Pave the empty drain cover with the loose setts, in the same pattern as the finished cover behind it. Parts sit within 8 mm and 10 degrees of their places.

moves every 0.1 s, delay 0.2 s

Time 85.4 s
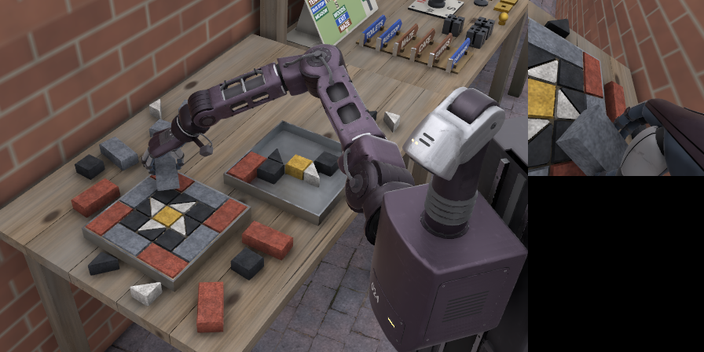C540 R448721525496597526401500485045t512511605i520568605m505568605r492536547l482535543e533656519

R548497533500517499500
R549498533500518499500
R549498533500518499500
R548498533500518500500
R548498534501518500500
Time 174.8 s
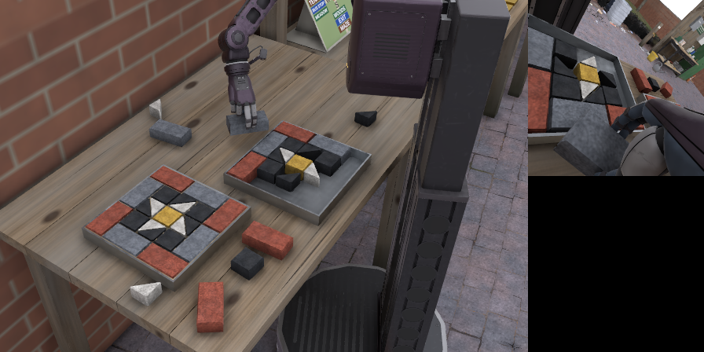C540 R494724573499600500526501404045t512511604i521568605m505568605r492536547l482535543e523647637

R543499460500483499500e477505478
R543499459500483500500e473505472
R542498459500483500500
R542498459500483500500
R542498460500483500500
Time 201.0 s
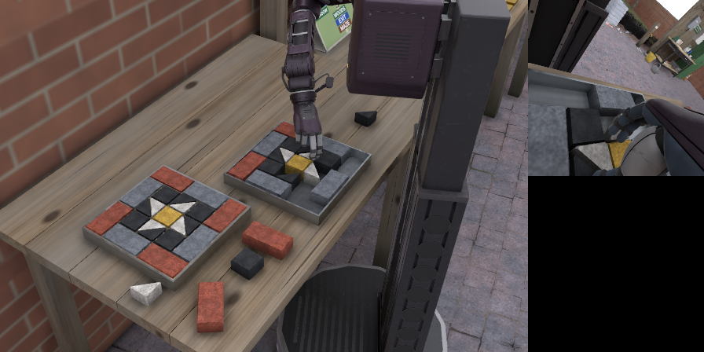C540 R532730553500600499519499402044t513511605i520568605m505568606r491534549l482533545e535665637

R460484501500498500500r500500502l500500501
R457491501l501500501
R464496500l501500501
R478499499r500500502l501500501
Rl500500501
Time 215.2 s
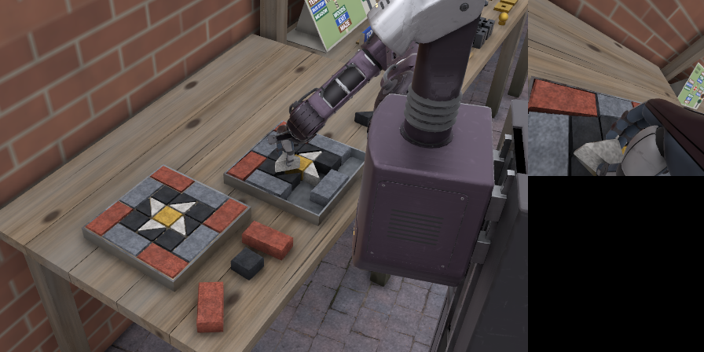C540 R516726538500600500474500597024t512520604i520557605m505556605r492536547l482535543e574639529

hold
hold
hold
R500502499502501500500
R500505498502502501500
R500510498
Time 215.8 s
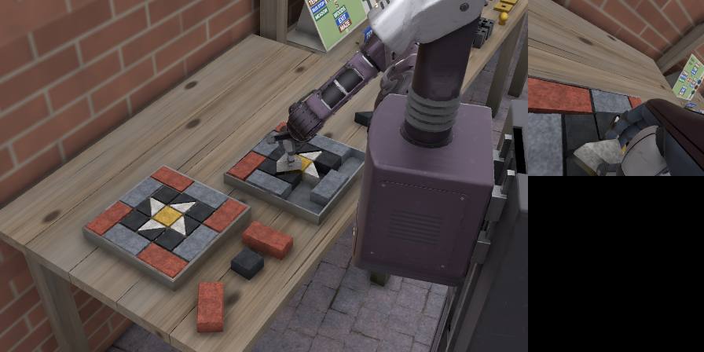C540 R517727539500600500480500598024t512520604i520557605m505556605r492536547l482535543e573641529

R500513499m500494498
R499513499
R499510499
R499506498
hold
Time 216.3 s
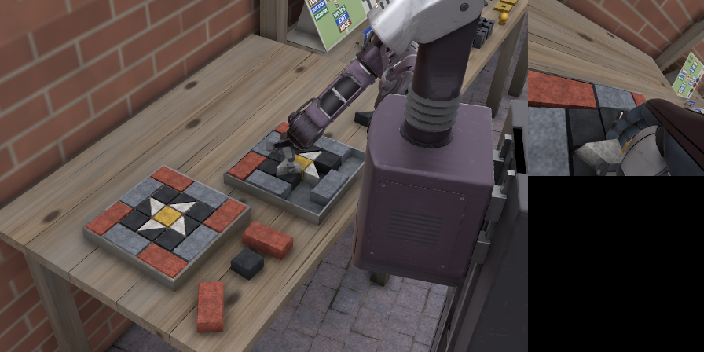C540 R517732539499600501481499598024t512520604i520557605m504556605r492536547l482535543e571644529

hold
hold
R500500500t501507498i500497499m500497499
R500499500t499500500i500499500m500499500
R500499500501500500500t500498500i500502500m500502500
R500497499t500496500i500504500m500504500
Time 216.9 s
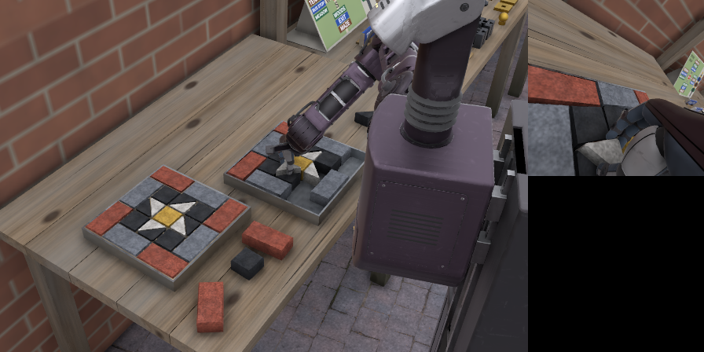C540 R517734539499600501481499598024t512520604i520557605m504556605r492536547l482535543e570645529

R501492499t500491500i500511500m500512500r500500501l500500501
R502486501t500491500r500497503l501498502
R509483509t500494500m501507500r500499505l500498504
R518484518500501500500r500499503l500499503
R528488528r500500502
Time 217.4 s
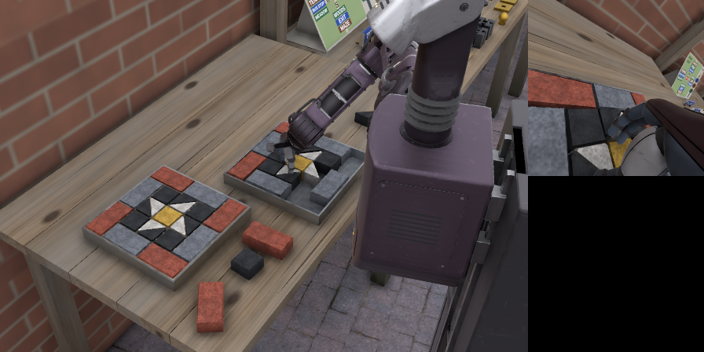C540 R517731539499600502481498598042t512512605i520567605m504567606r492535548l482534544e572643529

R534493535499501500500t501500500r500500502l500500501
R538496541500501500500l500500501e521479496
R540498543500502500500r500500502l500500501e518485496
R541499543500502499500r500500502l501500501
R541499543500502499500r500500502l501500503
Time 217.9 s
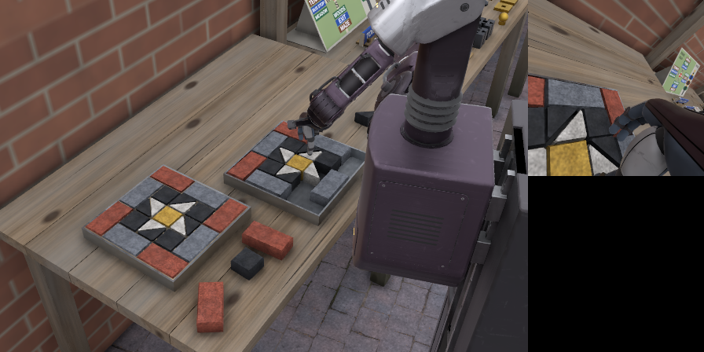C540 R531726553499600501483499598047t513509605i520569605m505569606r492534553l482533547e581632527

R541500543l500500501
R540499543500502500500l500500501
R540499543
R540499542500502500500
R538501540
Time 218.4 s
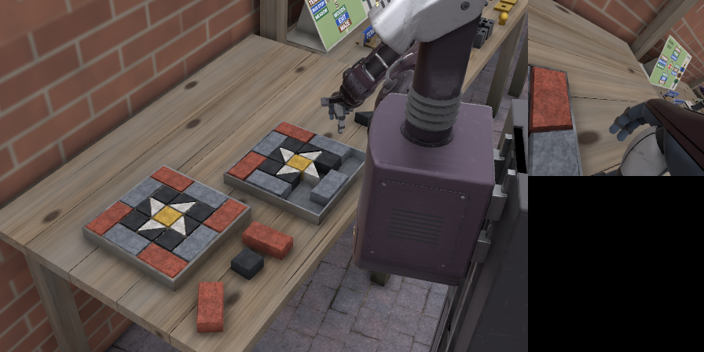C540 R552726575500600500486499599047t513509605i520569605m505569606r492534555l482533549e586627526

R535504537
R527509529500501499500
R520512523
R512514513
R505512506501501500500
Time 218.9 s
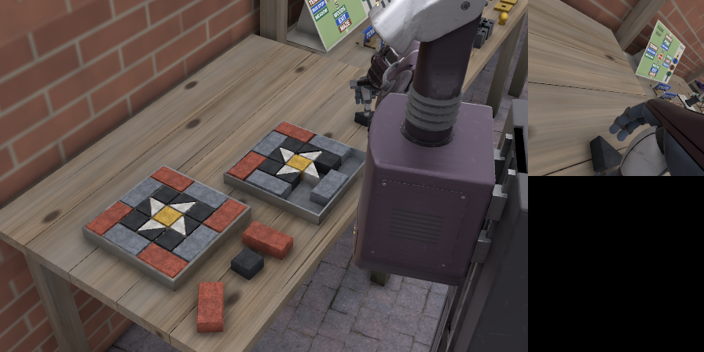C540 R571728594499600500488500599047t513509605i520569605m505569606r492534555l482533550e582634527

R501507500
R500502499
hold
hold
hold
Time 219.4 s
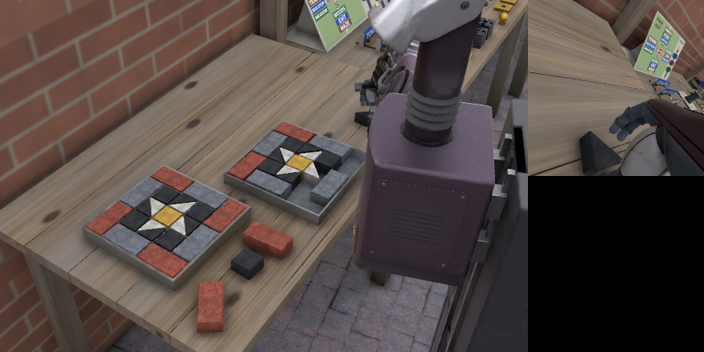C540 R574733599500600500489500599047t513509605i520569605m505569606r492534555l482533550e578642528

hold
R500499497
R499499497
hold
hold
hold
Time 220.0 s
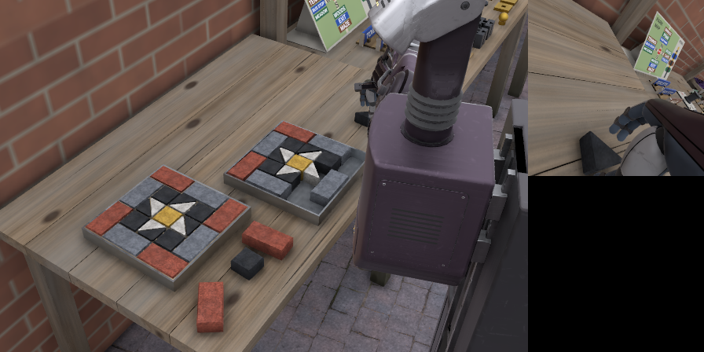C540 R574733598500600500489500599047t513509605i520569605m505569606r492534555l482533550e578642528

R501508497t500505500i499495500m500494499
R501516497
R500515497500501500500t500505500i500495500m500495500
R499508498t500504500i500495500m500495500
R500502498t500504500i500495500m500495500
Rt500504500i500495500m500495500
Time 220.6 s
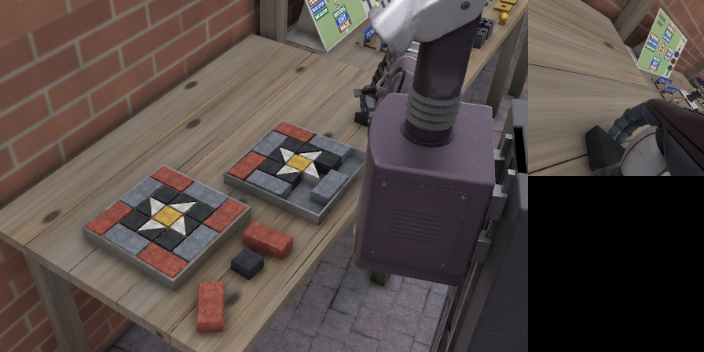C540 R574737598500600500489500599037t513514605i520564605m505563605r492534555l482533550e576647527

Rt500504500i500495500m500495500
Rt500501500i500499500m500499500
Rt500507499i500498499m500498499r500500499
Rt500513497i499496499m500496498r500500497l500500498
Rt501515497i499494499m500494498l501500498
hold
Rt501514497i499492498m499492498r500500498l501500498
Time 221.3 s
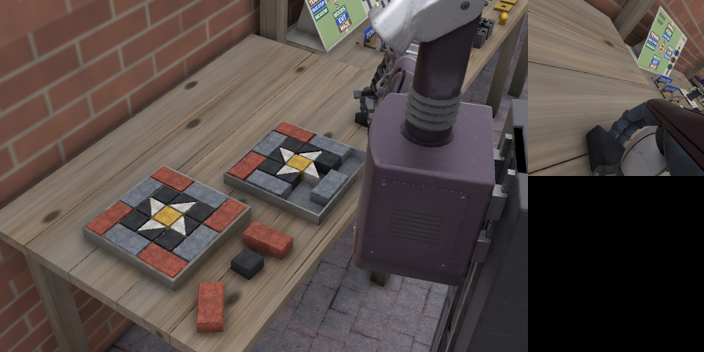C540 R574738598500600500490500599029t513517605i520559605m505559605r492534554l482533549e576648527

Rr500500498
Rr500500498l500500498
R500496498
R500490498r500500498l500500498
R499480498
R499471497500499500500
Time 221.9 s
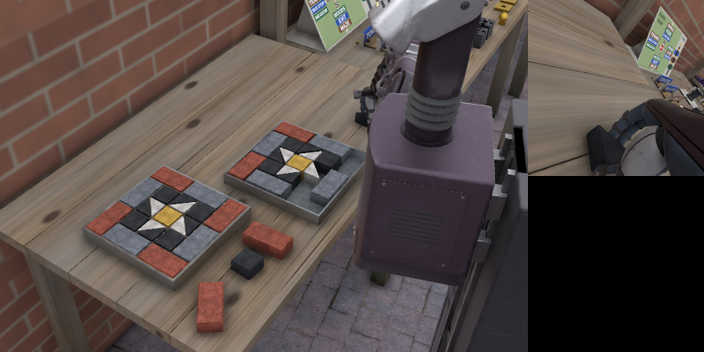C540 R574738598500600500490500599027t513518605i519558605m505558605r492534551l483533546e576647527

R497469493500495500500r500501498l500501499
R493475486500489500500
R490484479500483499500
R487492474500480500500
R485496471500480501500r499501499l500501499
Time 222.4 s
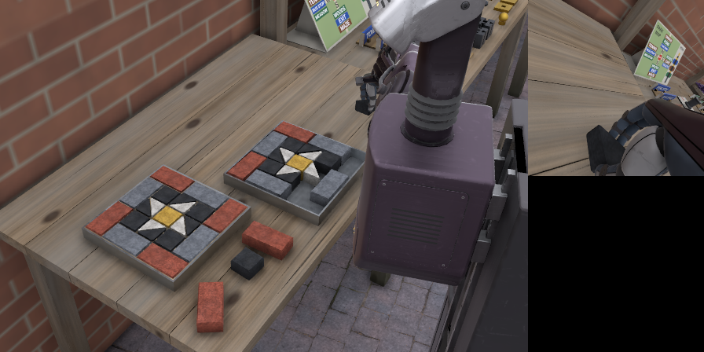C540 R573726597500600500483500599027t513518605i519558605m505558605r492534548l482534544e581634527

R483498471500479501500
R483498472500479500500
R483499472499479500500
R483499472499480500500e511499495
R483499472500480500500e510500495
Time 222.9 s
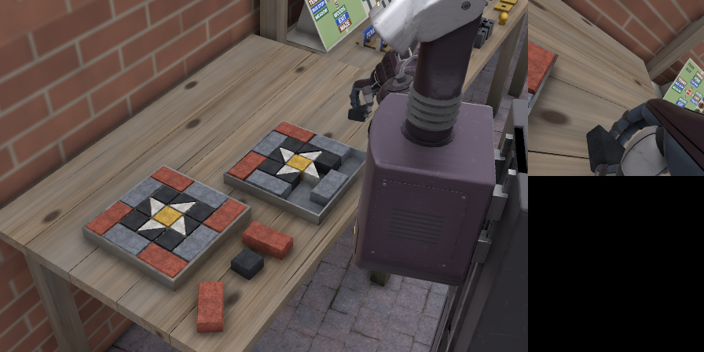C540 R566724584500600501450500587027t513518605i519558605m505558605r491535547l482535543e594630523

R484499472500480500500
R484499473500479500500
R483499472500479500500
R483499472500479500500
R484499473499480500500
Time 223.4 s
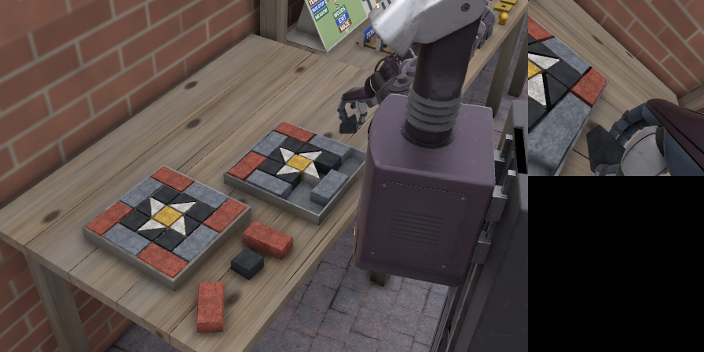C540 R558724570501600500423500564027t513518605i519558605m505558605r491535547l482535543e598629520

R484499473499480500500
R484500473500480500500
R484500473500480500500
R484500472500480500500
R484500473499480500500
